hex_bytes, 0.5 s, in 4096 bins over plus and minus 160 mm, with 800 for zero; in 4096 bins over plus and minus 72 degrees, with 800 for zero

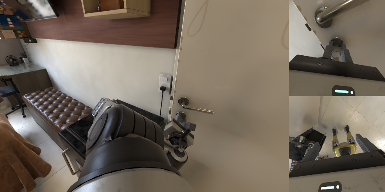R 293 41 -20, 0 100 0, 17 0 -99, 110. L 171 357 444, 35 0 94, 75 60 -28, 26. Camera 1342, 0 47 88, 100 0 0

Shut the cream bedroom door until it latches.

8008008008008008000007EA82F803805804D09FF8
